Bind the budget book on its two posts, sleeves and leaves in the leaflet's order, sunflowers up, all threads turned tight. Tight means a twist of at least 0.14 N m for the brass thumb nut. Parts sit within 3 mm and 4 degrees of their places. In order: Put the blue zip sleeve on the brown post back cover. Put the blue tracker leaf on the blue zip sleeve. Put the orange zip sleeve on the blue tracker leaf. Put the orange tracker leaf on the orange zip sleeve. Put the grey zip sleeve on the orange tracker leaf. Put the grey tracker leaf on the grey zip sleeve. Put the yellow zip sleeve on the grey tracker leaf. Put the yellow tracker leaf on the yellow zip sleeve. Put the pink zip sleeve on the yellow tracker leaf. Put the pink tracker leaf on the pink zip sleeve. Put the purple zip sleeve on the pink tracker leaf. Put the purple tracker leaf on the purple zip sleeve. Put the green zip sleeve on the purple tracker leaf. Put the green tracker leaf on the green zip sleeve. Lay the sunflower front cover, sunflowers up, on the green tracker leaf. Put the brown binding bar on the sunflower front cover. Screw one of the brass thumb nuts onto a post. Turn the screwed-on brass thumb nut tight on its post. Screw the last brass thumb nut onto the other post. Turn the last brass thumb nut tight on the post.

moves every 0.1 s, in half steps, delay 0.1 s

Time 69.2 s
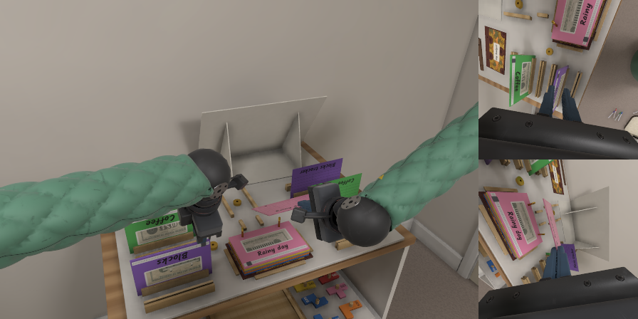C531 R532632418468546583483411543000e657547408 L474637400488595529535532412016e404558287

R461556496534500513500 L451492490471500488500e497510504
R462556493534500513500 L452490492471500488500e499512512
R468562492530498513500 L459500495475500491500e501516518
R473566492526498511500e411572521 L466510500480500493500e502518524
R484554495517500507500e434558513 L482518505486500496500e502520529
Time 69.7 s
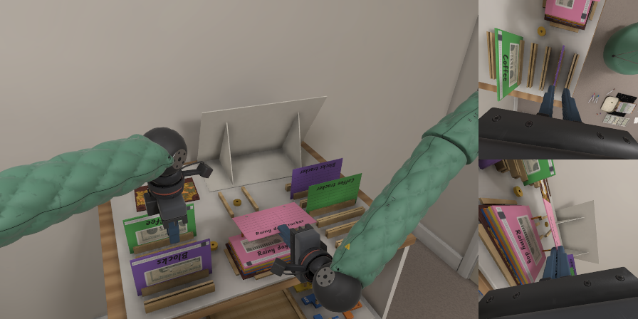C531 R521650417463515592495401514000e631563416 L460637398499600504537504407016e403560285

R493536495509500504500e459542508 L492520507e504514525
R500518496 L499512503
hold
hold
hold
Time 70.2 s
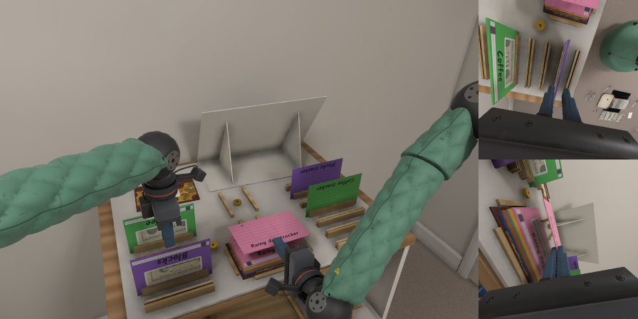C531 R519657416463509592497400508000e621572418 L458640399500600500537500407016e403562287

hold
hold
R505498502 L504496500
L507496501
R504496500
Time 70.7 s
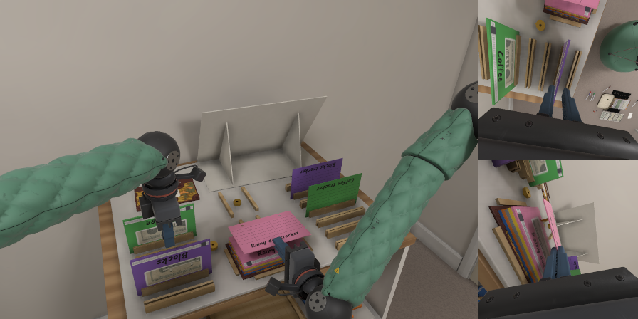C531 R519657416463509592497400508000e621572418 L458641399500600500537500407016e403562288

hold
hold
R502500499 L502506499
R502504499 L504516498
R502510499e499526507 L504522498
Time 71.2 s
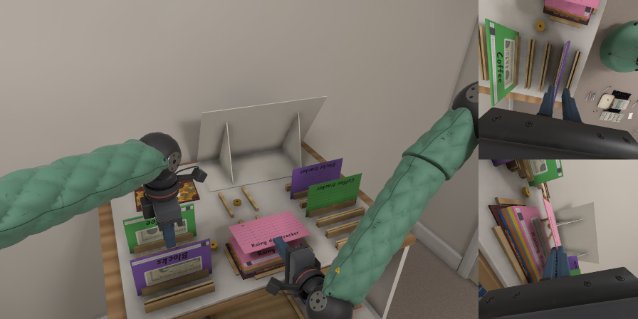C531 R519657416463509592497400508000e621572418 L459641400500600500537500407016e403563288

R502514499e506538511 L502522499
R502518499495500498500e518542513 L502522499
R502516499491500496500e521538509 L504520498
R502512499491500496500 L504516498
R502510499492500498500 L502512499
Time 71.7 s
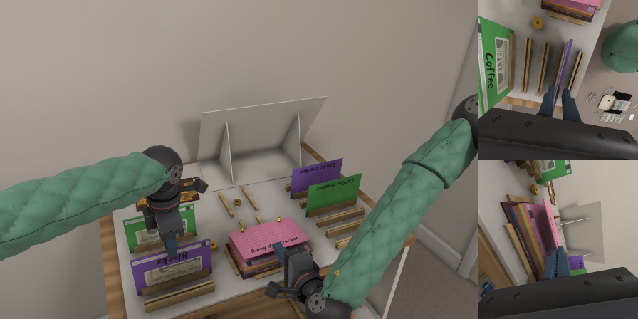C531 R519662417463514592495401513000e625579420 L459649400500600500537500407016e402565289

R502504499 L502504499
hold
hold
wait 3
R503496496 L501496497
hold
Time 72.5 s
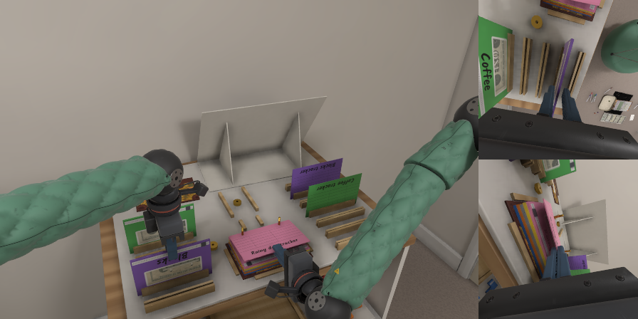C531 R519663417463517592494401516000e626580421 L459650400500600500537500407016e402566290

R502496499
L504496498
hold
R504498498500500500516 L504496498500500500484
hold
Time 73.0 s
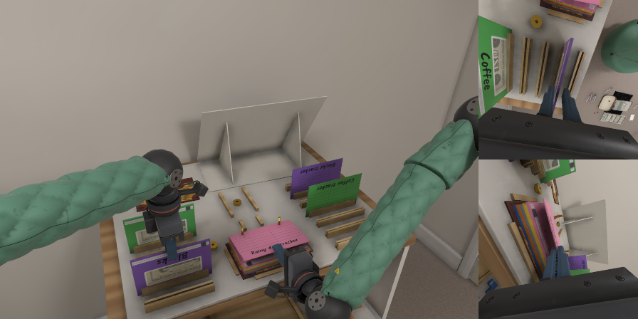C531 R519663417463517592494401516000e626580421 L459650399500600500537500407016e402566290

R502496499 L502496499
hold
R503496496 L504492498
R510494481 L506470499
R518486465497500499500 L511444499e509480509
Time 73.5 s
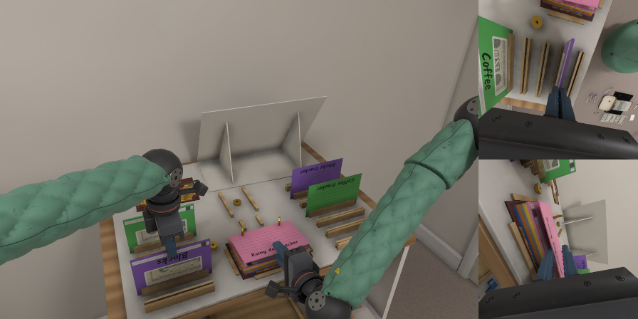C531 R519663417463517592494401516016e626580421 L459650399500600500537500407003e402566289

R527466470491500496500 L529424503504500503500e516466512
R538444482483500493500 L548412508509500504500e520462516
R544430501477500492500 L560406511512500505500e525460521
R543430516474500489500 L565412510515500506500e528460521
R539436529471502488500 L570424512520500507500e528460521
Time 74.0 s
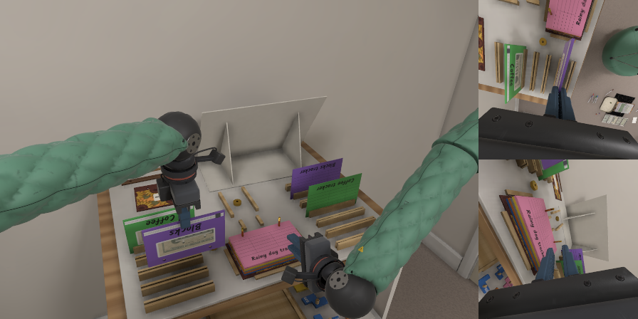C531 R528651412465531588488405529016e638571419 L469628402497600507537508407003e406556290

R537446539468502488500 L568438513525500509500e527464520
R535458547468500488500 L561464512531500511500e522472515
R534466554469498489500 L553490510534500513500
R530478563469500489500 L548504508535500515500
R529488571469500489500e554490482 L545510508535500515500
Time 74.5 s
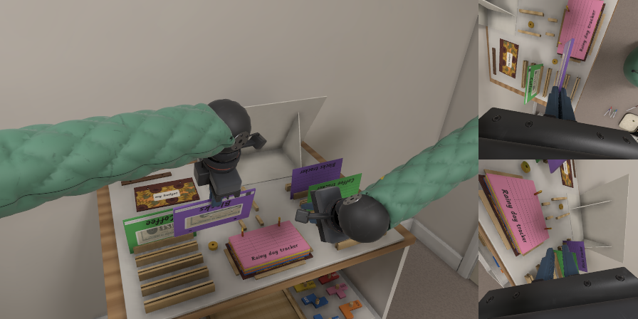C531 R537639425470559575478419555016e665558411 L485618405486593534535536413003e412546291

R528492573471500488500 L542510507534500513500
R527494576470500487500 L544510506536500512500
R526494573469500489500 L541512505534500513500
R526494573469500489500 L540516506534500513500
R528494573471500488500 L541522508534500513500e526510556
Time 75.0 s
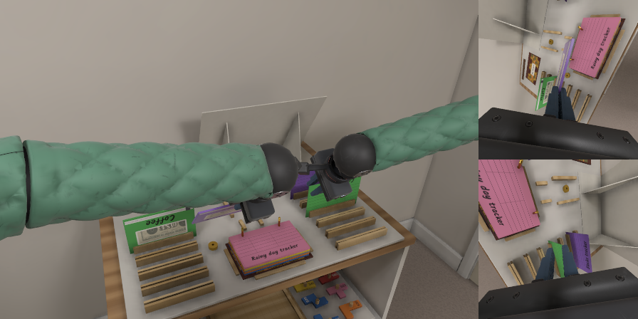C531 R544638446478581554470441575016e677556407 L497622408475575562528567431003e416543298

R527494574471500488500 L541528509535500515500e529516566
R527494574470500487500 L541536512535502515500e533528578
R526492573470500487500 L539544513537502514500e532540585
R525492571471500488500 L536548512536500512500e538550591
R525492571471500488500 L536552512534500513500e545558596
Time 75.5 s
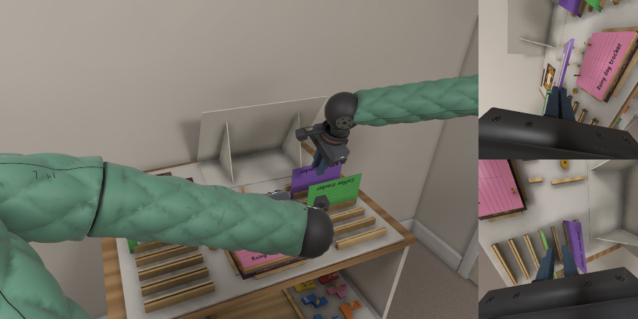C531 R552637467489595529465469588016e676558408 L508632411467546582517589457003e424548315

R525490571471500488500 L536556512535500515500e552564599
R524492566471500488500 L536556512534500513500e554570596
R522500561476502490500 L534564509531500511500e556576590
R511510551482502492500 L526566506525500509500e551574577
R505518531491500496500 L515552503517500507500e536560553
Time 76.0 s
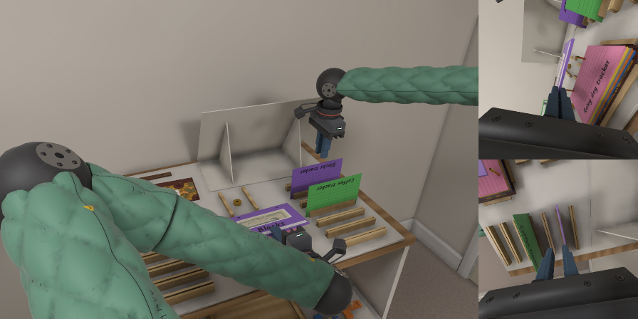C531 R558636484498600504463495593016e665564413 L517647415464518591507598484003e438564340

R499518514 L509536500509500504500
R499508503502500499500 L504518498504500503500
hold
hold
hold
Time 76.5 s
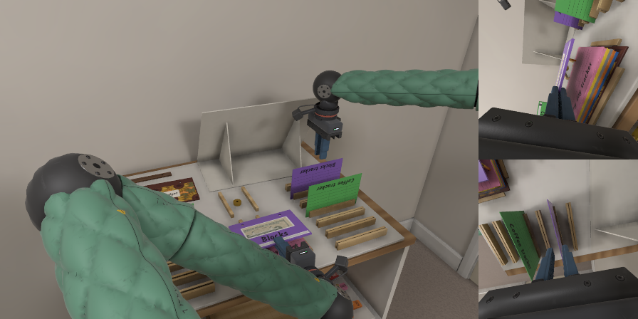C531 R558640489500600500463500593016e661567415 L520656416463509593503600492003e443572348

hold
hold
R496498497 L498498496
L496498497
L496498497
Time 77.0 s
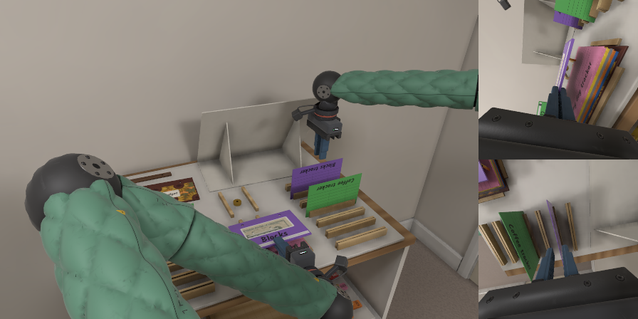C531 R558641489500600500463500593016e661567415 L519656416463509593503600492003e443572348

R498496496
hold
hold
R498510496 L501500497
R498524496 L501502497
R499530498 L502508499e496522505
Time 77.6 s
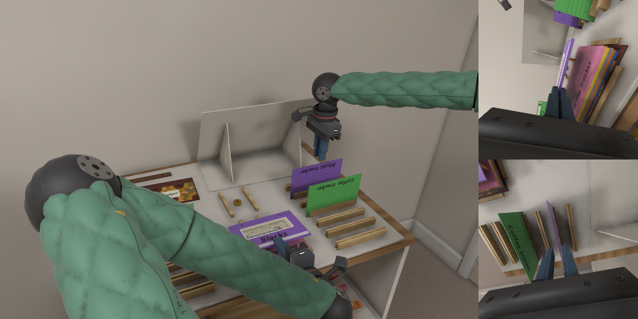C531 R558643489500600500463500593016e661568415 L519657416463509593503600492003e443572348

R499528498 L499516498e485538501
R499524498 L497522499492502498500e470550491
R500520496 L497522499485502492500e469538485
R500508496 L499510498488500495500e485518492
L501502497e498510501
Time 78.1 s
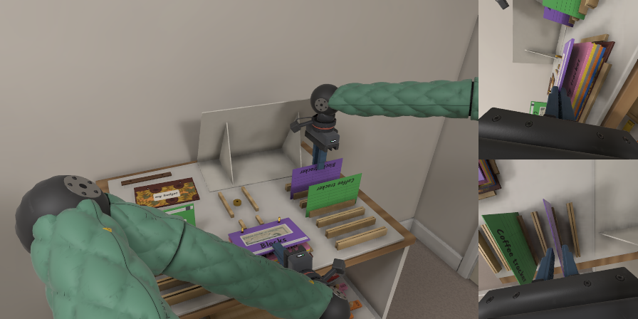C531 R557650489500600500463500593016e660571417 L519662416464517592506599485003e438580347

L501496497500500500500
hold
R498498496500500500484 L498498496500500500513
hold
R499496498
